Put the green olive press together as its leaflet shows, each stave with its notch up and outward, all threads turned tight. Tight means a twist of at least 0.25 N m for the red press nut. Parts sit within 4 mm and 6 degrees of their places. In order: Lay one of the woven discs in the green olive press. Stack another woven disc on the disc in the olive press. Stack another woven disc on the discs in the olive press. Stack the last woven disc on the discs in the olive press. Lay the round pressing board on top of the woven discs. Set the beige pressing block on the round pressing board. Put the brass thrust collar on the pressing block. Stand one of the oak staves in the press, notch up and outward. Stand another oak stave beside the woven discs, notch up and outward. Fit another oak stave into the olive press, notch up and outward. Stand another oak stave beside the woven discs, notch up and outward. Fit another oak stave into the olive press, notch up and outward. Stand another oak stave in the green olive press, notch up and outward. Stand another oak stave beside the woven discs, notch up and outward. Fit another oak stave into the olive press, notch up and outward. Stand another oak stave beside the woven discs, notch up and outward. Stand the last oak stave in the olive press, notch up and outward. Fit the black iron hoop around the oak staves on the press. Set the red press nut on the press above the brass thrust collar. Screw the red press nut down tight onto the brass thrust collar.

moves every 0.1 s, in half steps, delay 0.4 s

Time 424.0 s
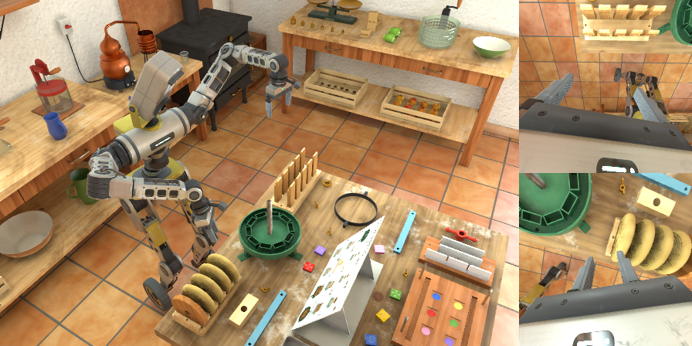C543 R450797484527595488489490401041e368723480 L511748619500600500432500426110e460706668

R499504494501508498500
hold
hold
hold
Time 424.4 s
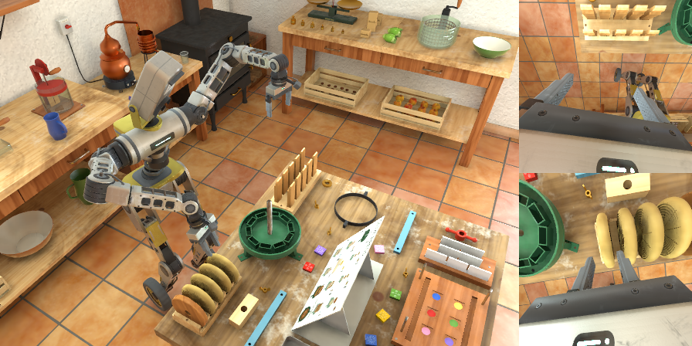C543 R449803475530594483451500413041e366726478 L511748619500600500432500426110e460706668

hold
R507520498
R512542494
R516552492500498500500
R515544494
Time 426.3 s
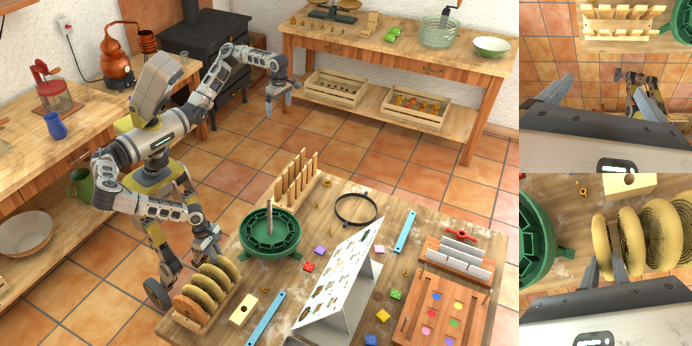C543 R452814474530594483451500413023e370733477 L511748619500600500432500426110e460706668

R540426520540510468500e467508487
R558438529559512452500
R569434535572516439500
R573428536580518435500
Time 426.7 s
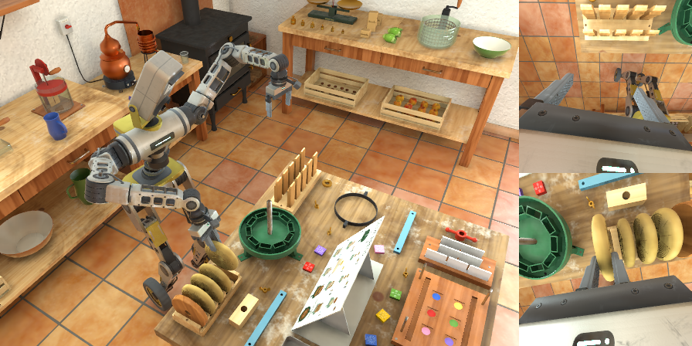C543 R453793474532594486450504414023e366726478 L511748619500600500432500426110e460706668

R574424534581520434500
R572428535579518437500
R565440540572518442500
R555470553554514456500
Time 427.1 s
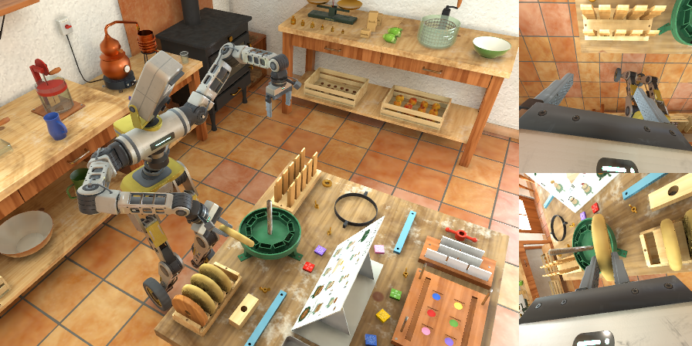C543 R466779481565574520454558433023e359733474 L511748619500600500432500426110e460706668

R544498571537510471500
R534516581525506481500
R526526581517502485500
R522526570510502490500
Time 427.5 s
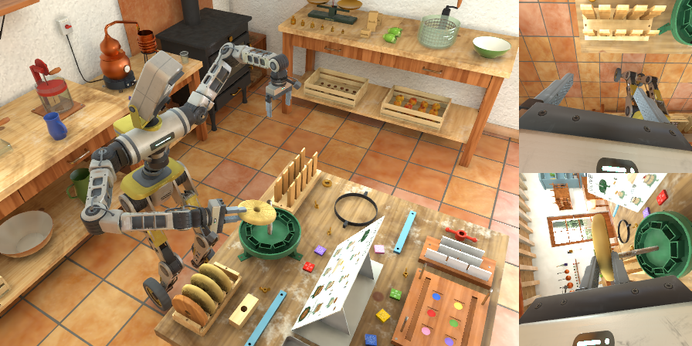C543 R480765488591522536485597481023e358753471 L511748619500600500432500426110e460706668

R519522555508502493500
R508510532
R501504511
R500498500501500498500
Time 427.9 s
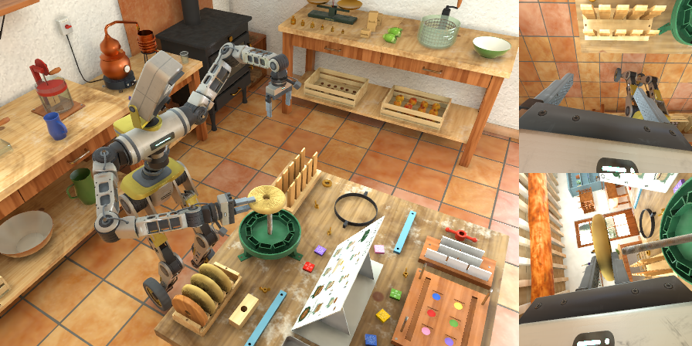C543 R488769504594503535498600497023e364767474 L511748619500600500432500426110e460706668

hold
hold
R497514500
R497528500
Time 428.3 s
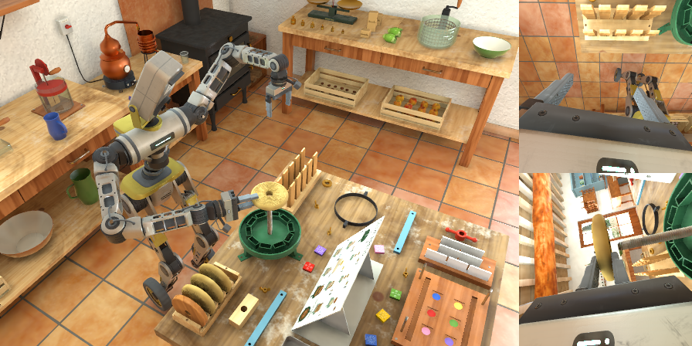C543 R490771510594501534499600500023e367771476 L511748619500600500432500426110e460706668

R499536502
R499538502
R499556502
R499570502
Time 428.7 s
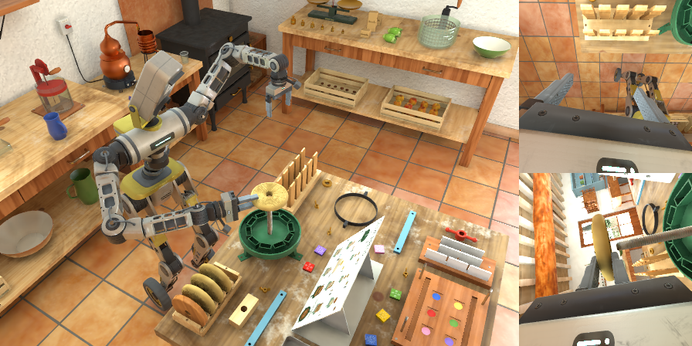C543 R490773510594500534499600500023e367773476 L511748620500600500432500426110e460706668

R500580500
R500580500
R500582500
R499580502
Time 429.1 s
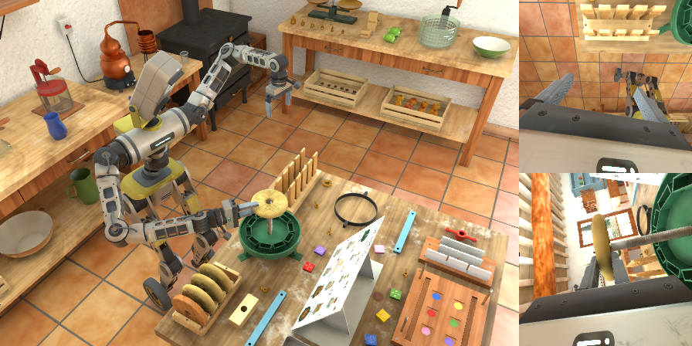C543 R489784510594500534500600500023e366782479 L511748620500600500432500426110e460706668

R499570502
R500552500
R500528500
hold
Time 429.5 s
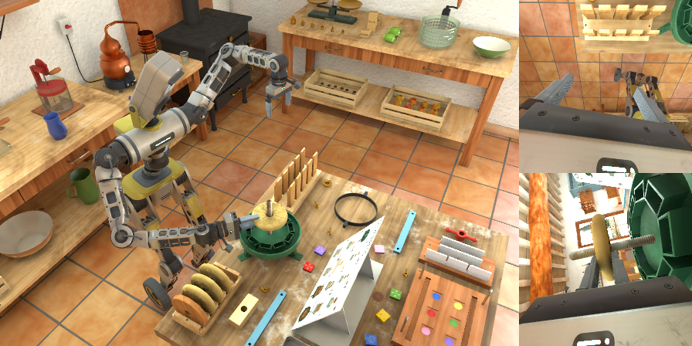C543 R489801510594500534500600500023e366797488 L511748619500600500432500426110e460706668

hold
hold
hold
hold
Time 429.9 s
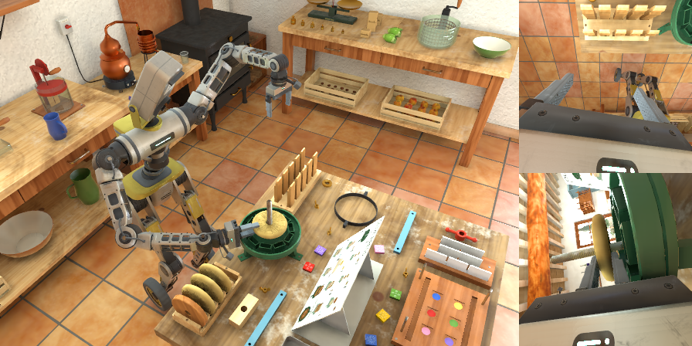C543 R489811510594500534500600500023e366805496 L511748619500600500432500426110e460706668

R500496500
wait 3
R500496500500500500510
R500494500500500500507
hold
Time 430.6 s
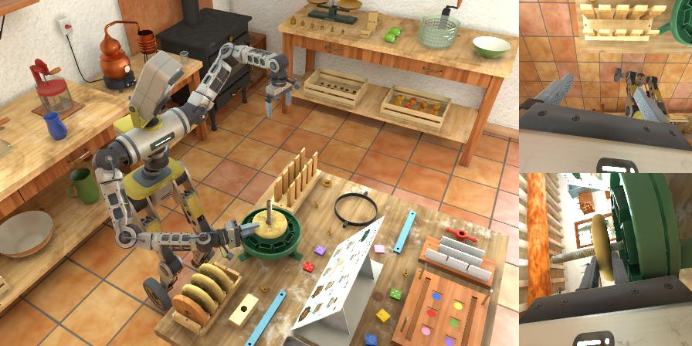C543 R489810510594500534500600500023e366805495 L511748619500600500432500426110e460706668

hold
hold
R482496494
R464496488
R455494483
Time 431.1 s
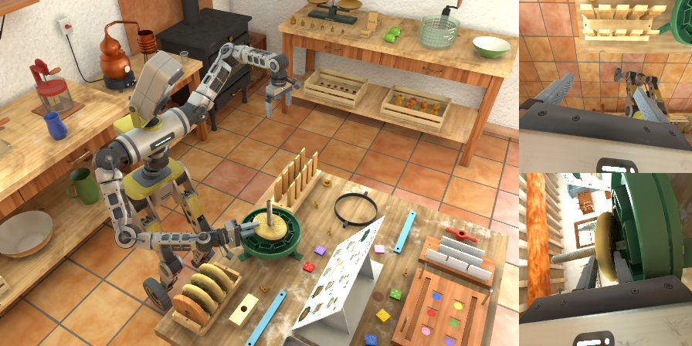C543 R489810510594501534499600500030e366804495 L511748619500600500432500426110e460706668

R458488486
R467462487
R473438487495498504510
R471444475481494515500
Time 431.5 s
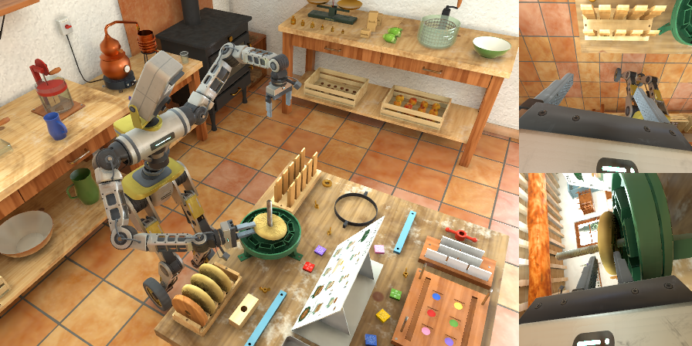C543 R485809508594500534500600500030e362804493 L511748620500600500432500426110e460706668

R465468463467490527500
R456488449455490536500e484350432
R449502441448488541500e483370457
R444506432441486548500e487392475
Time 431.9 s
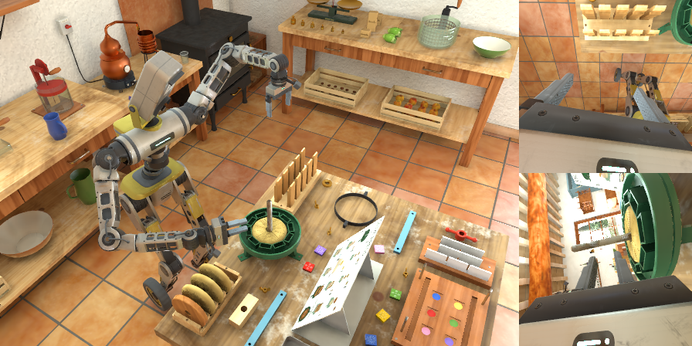C543 R477800506594503535497600497040e354798486 L511748620500600500432500426110e460706668

R434508419431484558500e494398485
R426504406421484563500e506400495
R423500400420484565500e519410502
R427498408425484561500e525426507
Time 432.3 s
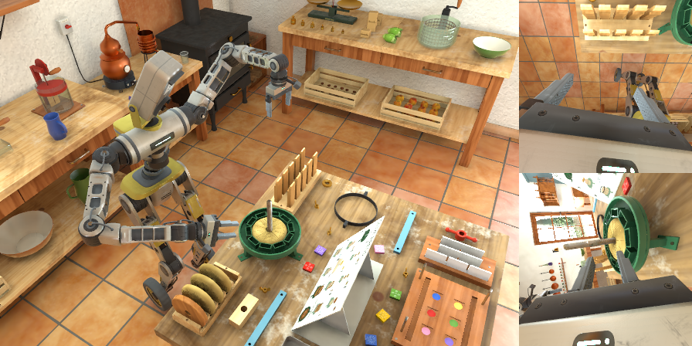C543 R467798495585540535473589463040e350769472 L511748620500600500432500426110e460706668

R438500423438486551500e524448508
R455504443455488539500e522468507
R473522469473492525500e519488505
R490530487486496512500
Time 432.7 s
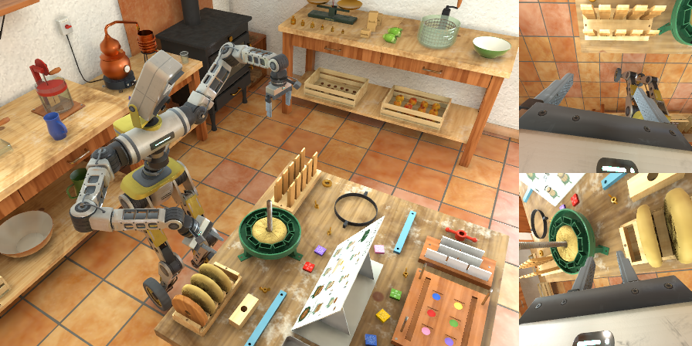C543 R451799475552585506449537422040e350749470 L511748620500600500432500426110e460706668

R497520498
hold
hold
hold
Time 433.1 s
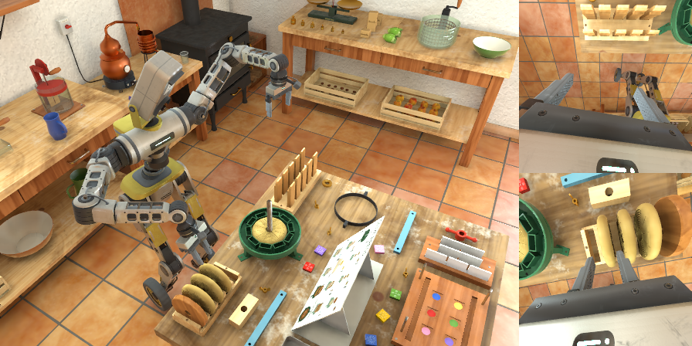C543 R443801465530594484450501413040e354741471 L511748620500600500432500426110e460706668

hold
hold
R500502500
hold
R500502500
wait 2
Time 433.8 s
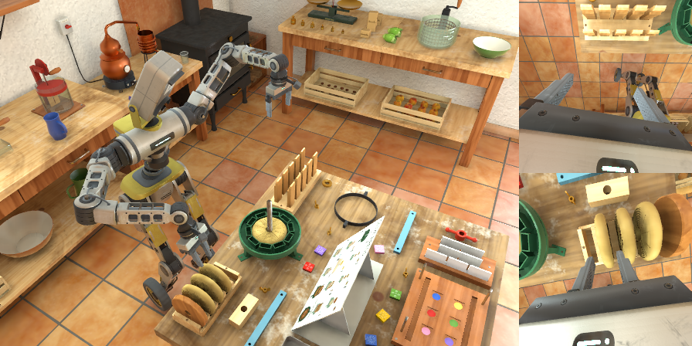C543 R443803465530594483450500413040e355742471 L511748620500600500432500426110e460706668

R508522496
R513544493
R517552491
R514544491
R508526496
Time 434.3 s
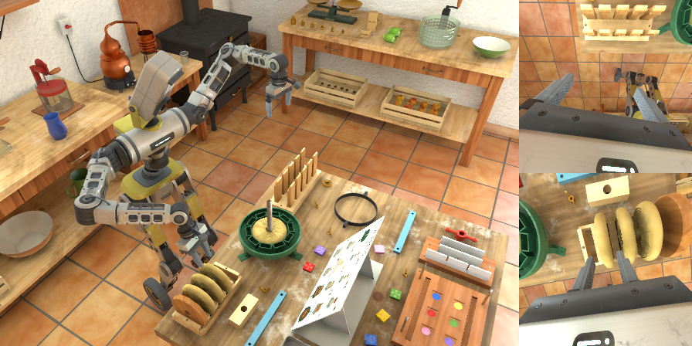C543 R443803465530594483450500413040e355742471 L511748620500600500432500426110e460706668

hold
hold
R500500500500500500460
hold
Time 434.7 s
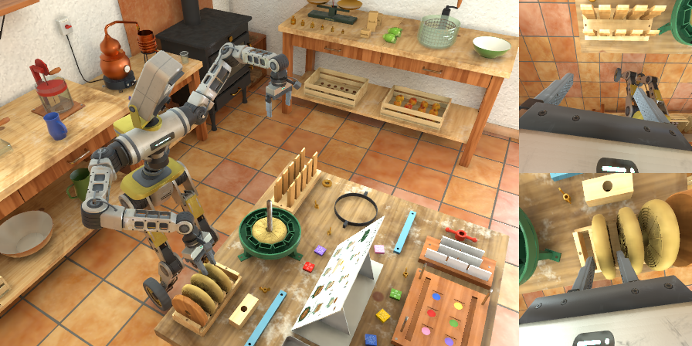C543 R446813463530594483450500413040e359747472 L511748619500600500432500426110e460706668

hold
hold
hold
hold
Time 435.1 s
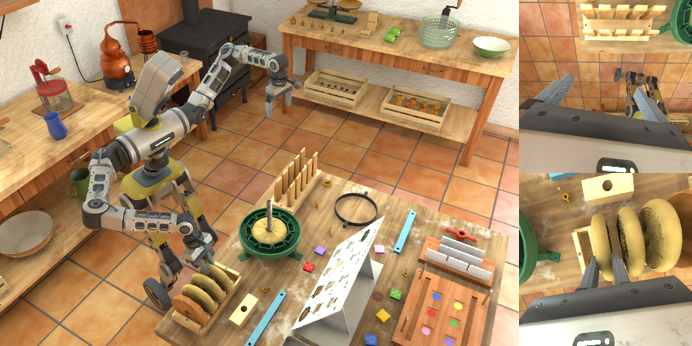C543 R446814463530594483450500413023e359747472 L511748620500600500432500426110e460706668

R500468500
R500432500
R503398502501500498500
R505388506506500495500
R516402522522504484500e486470502
R531426542540506470500
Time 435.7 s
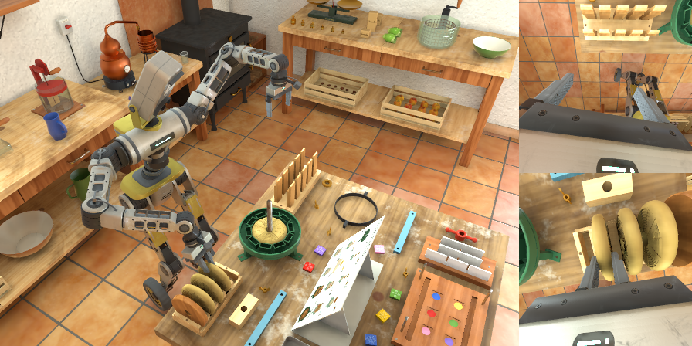C543 R446809463530594483450500413023e359746472 L511748619500600500432500426110e460706668

R545438562561508456500
R556436578576510447500
R561428585585510442500
R563424586586510440500
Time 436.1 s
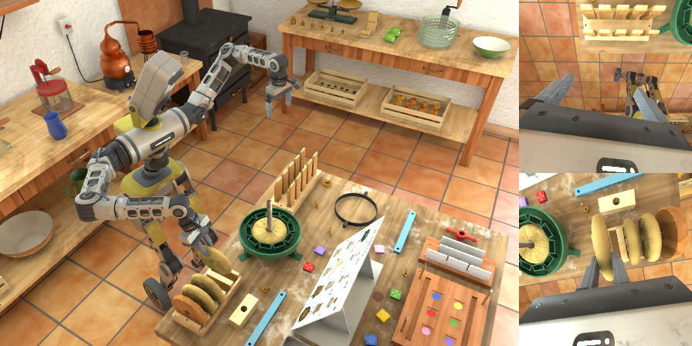C543 R448789466537593493449514415023e356739472 L511748620500600500432500426110e460706668

R562428580582512442500
R564438574576510447500
R566468568559508459500
R569498561539506472500
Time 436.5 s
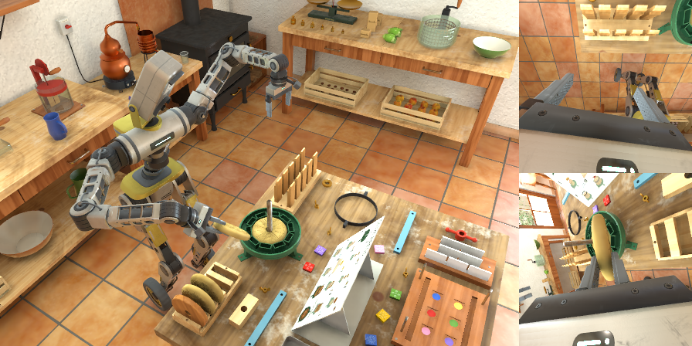C543 R461774482570563534463573443023e351747470 L511748619500600500432500426110e460706668

R569518558523504483500
R565528553517502488500
R556528545512502491500
R546524535509502494500
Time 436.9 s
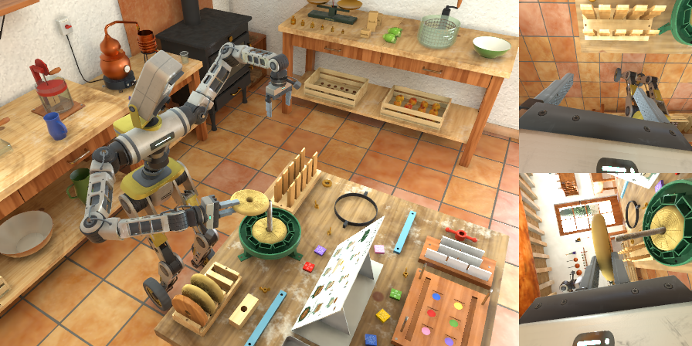C543 R475765497587515548491599487023e354765471 L511748619500600500432500426110e460706668

R525510519505500496500
hold
hold
hold
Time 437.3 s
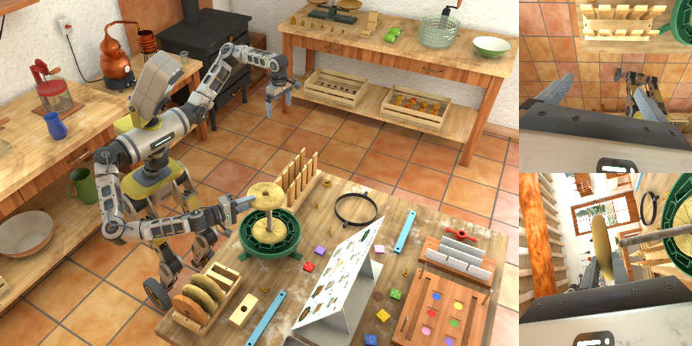C543 R488770507588502547499600498023e367776477 L511748619500600500432500426110e460706668

R500514500
R500528500
R498536499
R498538499
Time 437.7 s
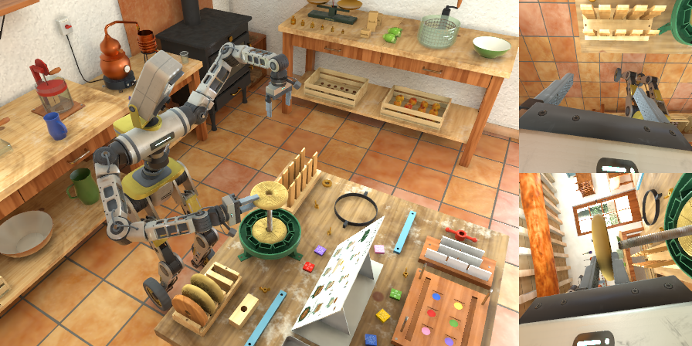C543 R490771509588500547500600500023e370779480 L511748619500600500432500426110e460706668

R499554502
R500568500
R500580500
R500582500
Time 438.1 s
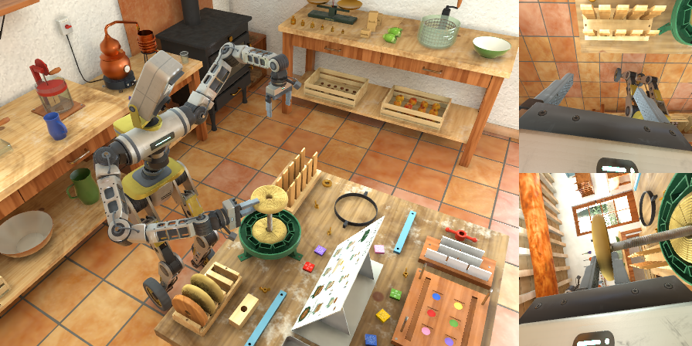C543 R490777508588500547500600500023e370782481 L511748619500600500432500426110e460706668

R500584500
R500582500
R499570502
R499554502
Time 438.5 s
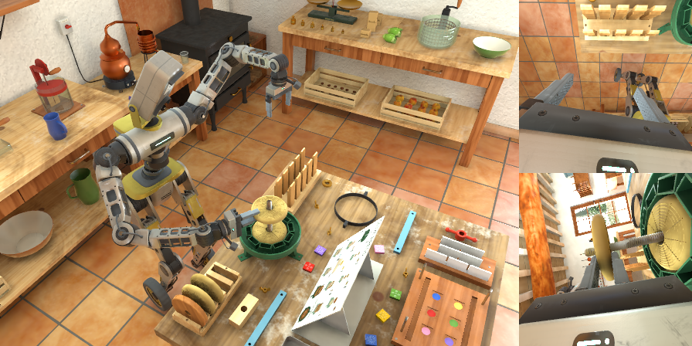C543 R490792509588500547500600500023e369791486 L511748619500600500432500426110e460706668

R500530500
hold
hold
hold
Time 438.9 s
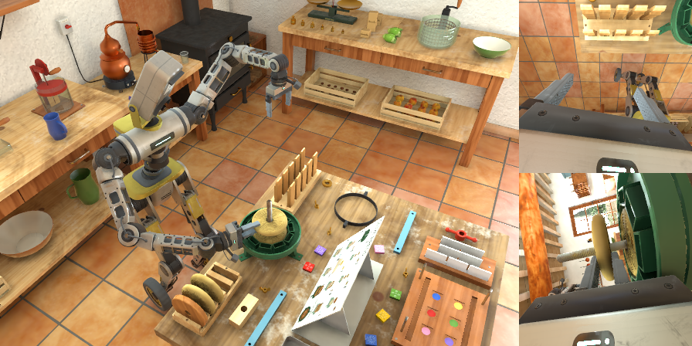C543 R490808509588500547500600500023e370800493 L511748619500600500432500426110e460706668

hold
hold
R500496500501500498510
R500494500501500498507
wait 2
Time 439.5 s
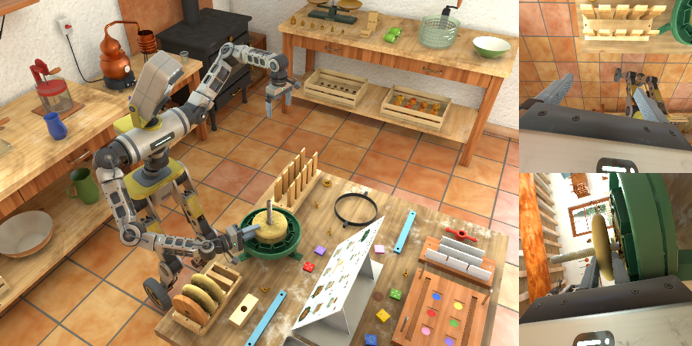C543 R490811508588501547499600500023e371802495 L511748619500600500432500426110e460706668

hold
hold
hold
R483498492
R466496482
